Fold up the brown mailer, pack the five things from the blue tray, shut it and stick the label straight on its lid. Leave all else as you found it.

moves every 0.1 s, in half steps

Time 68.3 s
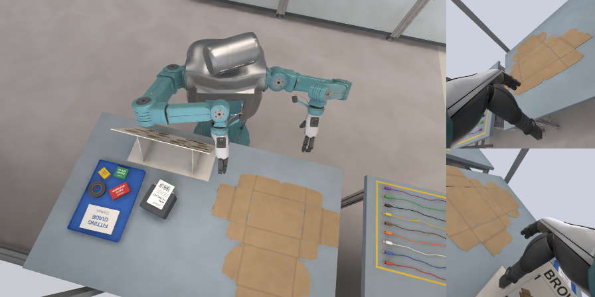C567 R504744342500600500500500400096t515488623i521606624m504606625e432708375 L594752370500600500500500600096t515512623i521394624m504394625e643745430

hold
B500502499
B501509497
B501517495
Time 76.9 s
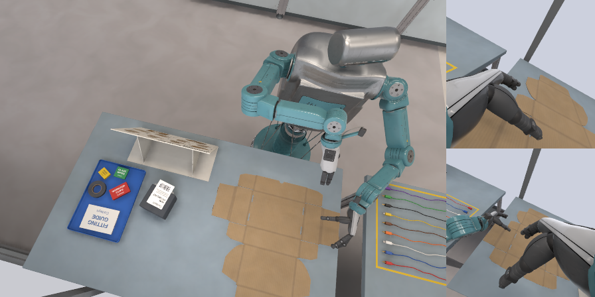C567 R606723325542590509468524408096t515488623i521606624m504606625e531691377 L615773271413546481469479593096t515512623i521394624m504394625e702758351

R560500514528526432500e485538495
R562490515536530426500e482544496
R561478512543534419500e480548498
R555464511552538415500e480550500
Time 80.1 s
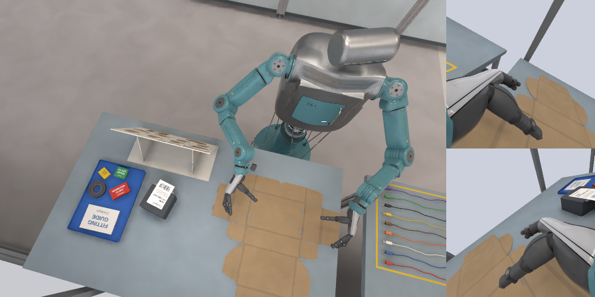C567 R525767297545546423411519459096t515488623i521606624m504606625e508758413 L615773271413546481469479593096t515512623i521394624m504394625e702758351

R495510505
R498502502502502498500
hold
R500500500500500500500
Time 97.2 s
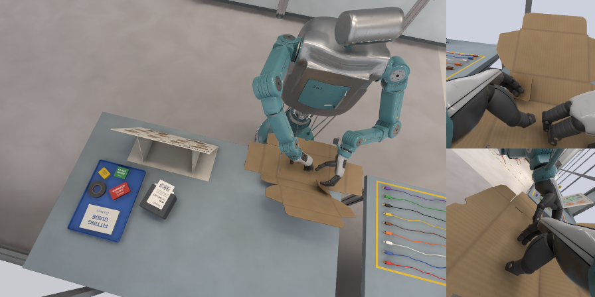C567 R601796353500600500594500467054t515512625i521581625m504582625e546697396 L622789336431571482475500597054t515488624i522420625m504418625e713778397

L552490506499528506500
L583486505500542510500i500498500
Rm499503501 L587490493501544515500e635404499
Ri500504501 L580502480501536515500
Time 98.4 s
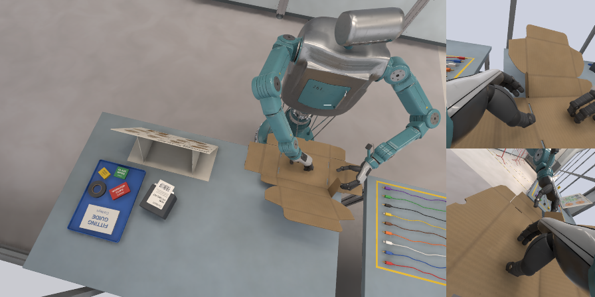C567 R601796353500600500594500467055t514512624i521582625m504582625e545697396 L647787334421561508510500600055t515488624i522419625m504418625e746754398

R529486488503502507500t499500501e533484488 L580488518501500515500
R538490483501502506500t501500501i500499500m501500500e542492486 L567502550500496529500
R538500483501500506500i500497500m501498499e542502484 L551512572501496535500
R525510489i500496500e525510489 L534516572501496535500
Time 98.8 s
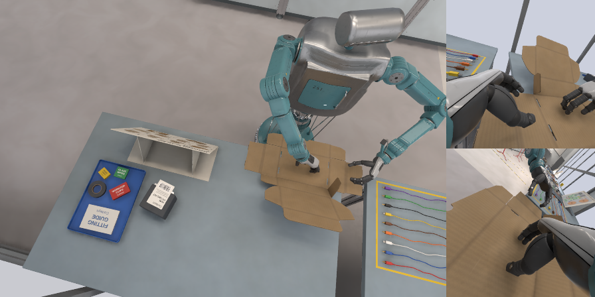C567 R608794350496600501594504467057t514512625i521584625m504584626e553696394 L661785343412547506508501600055t515488624i522419625m504418625e757743408

R511520494502500502500m500498500e508522491 L524518570503496533500
R505522497 L521518570503496533500e510514559
R500522500 L524522582502496539500
L529530598503494547500
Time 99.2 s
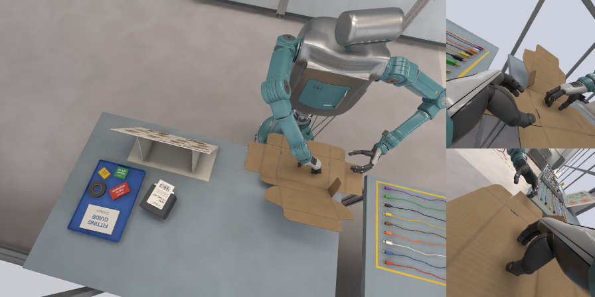C567 R610796349496600501594504467053t514512625i521579625m504580625e553699393 L665787356404527504505501600055t515488624i522419625m504418625e760745422

Ri499504501m500502501 L531538606504494552500
R496520501m500503501 L529546610504494552500
Ri499505501 L515570589502496539500
Rm499504501 L494598558502498521500
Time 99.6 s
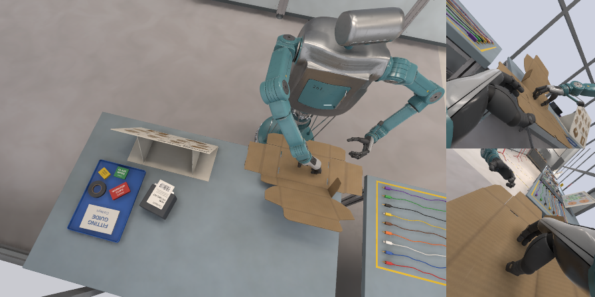C567 R610796349497600501594503467052t515512625i521579625m504580625e553699393 L672795378400492499499500600055t515488624i522419625m504418625e757754434

Ri499506501 L452582535
L413540527
Ri499507501m500505501 L391508525
Ri499508501 L387498526
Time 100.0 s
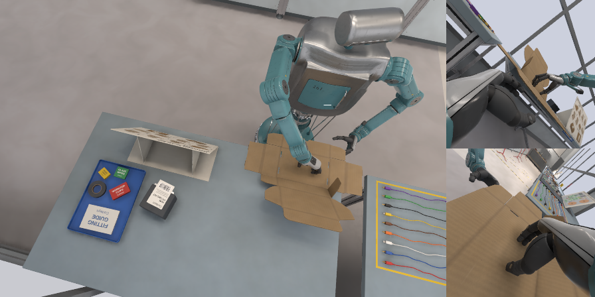C567 R610796349497600501594503467053t515512625i521579625m504581625e552699393 L659807386401486499499500600055t515488624i522419625m504418625e746769439

Ri499508500 L406482520499498494500
L436460512500494490500
Ri499508500 L457442499502490482500
Ri499509500 L465430491502488478500
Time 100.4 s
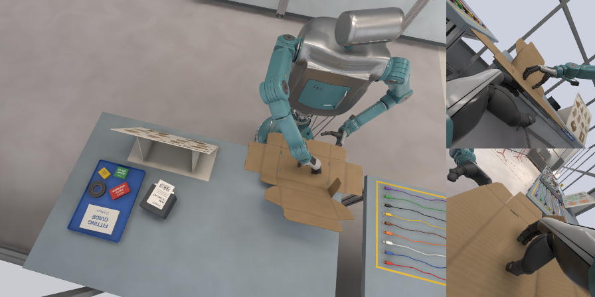C567 R610796349497600501594503467054t515512625i521580625m504582625e552699393 L641800390400493494494500600055t515488624i521418625m504418625e740773449

L466424479501488476500
Ri499510500 L464426466501488476500
L467438452501490474500
L471450441504492472500i502498500
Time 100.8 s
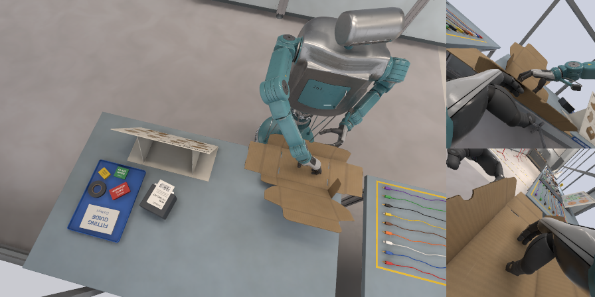C567 R610796349497600500594503467055t515512625i521582625m504583625e552699393 L634786384402511486486499599054t515488624i520421625m504419625e724776467

L476464430508496471500i502497500e386548497
Rm501501501 L477476422512504472500i500498500e423556435
Rm501500501 L480498418516510473500i499500500m501495501e472552386
Ri501505500 L483520423515512475500m501494501e503540366
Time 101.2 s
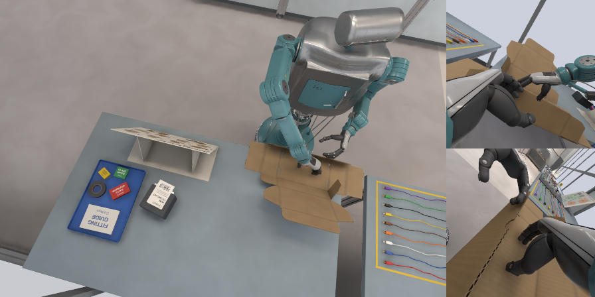C567 R610796349497600500594503466057t515512625i520584625m504584625e552699393 L629782369406532489487494599053t515488624i521418625m504422625e708786458

Ri501505501 L493514462507506487500m501493501e517516428
Ri501504501m501499502 L505492517497496505500e521490519
L515494558488490518500m500493500
Rm501499501 L521512578485490525500m499495500
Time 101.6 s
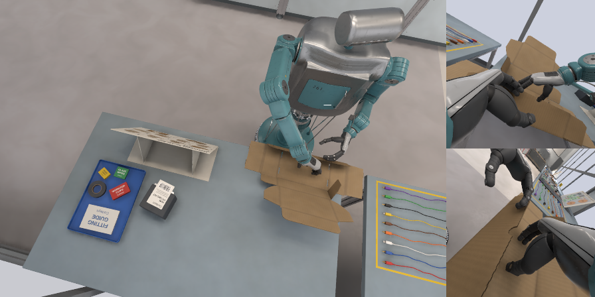C567 R610796348497600500594503466056t515512625i521583626m504583626e552699393 L630781370406531488486495599056t515488624i521418625m505417625e711785458

Ri501504500 L520530580486496530500m499497500
Ri501504500m501499501 L518542571490502529500
Rm501498501 L515536548496504520500m499500500
L508518522m500503500
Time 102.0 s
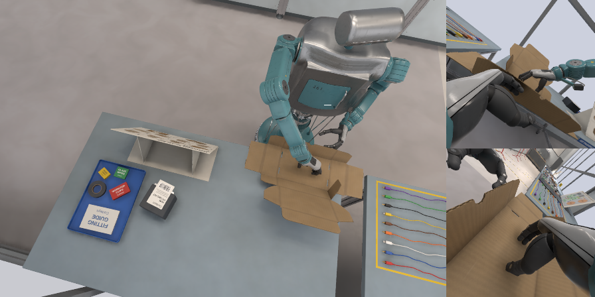C567 R610796348497600500594503466056t515512625i521583626m504583626e552699393 L634787384402513485485500599057t515488624i521418625m504414625e724775468

Ri501504500m500498500 Lm500504500
hold
Ri501503500
L509502496500502502500
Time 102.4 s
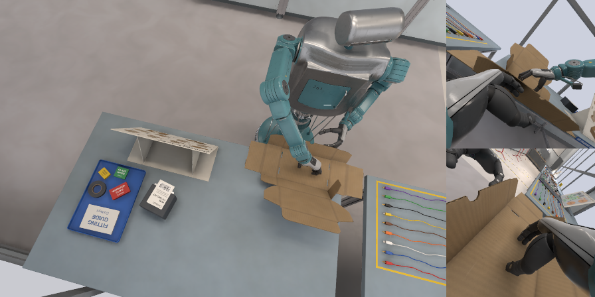C567 R610796348497600500594503466056t515512625i521583625m504583625e553699393 L634787385402512485485500599055t515488624i521418625m504418625e725775468

L543508490499504504500
R498520508 L579514483500506500500t500503500i500497500m500497500
Rm500497501 L591520476501506484500t500508500i500492500m500492500
L584522468504504468500t500508500i500492500
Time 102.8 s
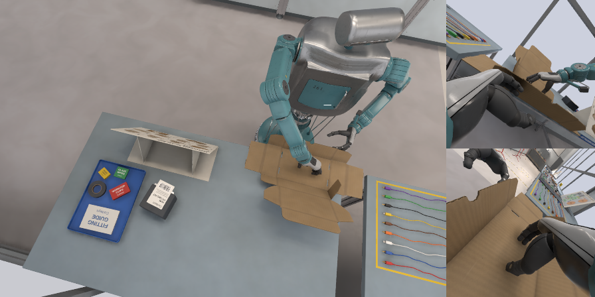C567 R610796348497600500594503466055t515512625i521582625m504582625e553699393 L645789383401512489489500599058t515490624i521417625m504416626e741767460

Ri501503501 L568522467504504458500
L548518463503504458500
L517502446497510475500
Ri501503500 L485486432493518493500
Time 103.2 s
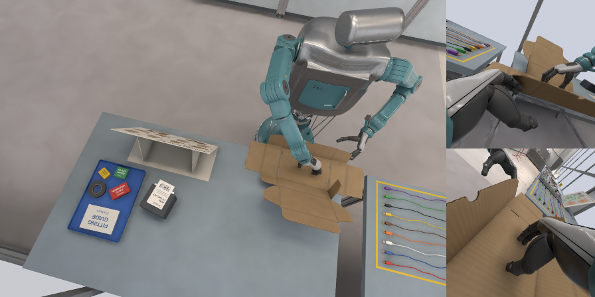C567 R610796348497600500594503466055t515512625i521582626m504582626e553699393 L658794374408540494494502600071t515496624i521410625m504410625e749762452

L456478434491526502500
Rm500498500 L437476446493530505500
Rm500498500 L423482476495530503500i501498500
L419494508500526502500i501498500
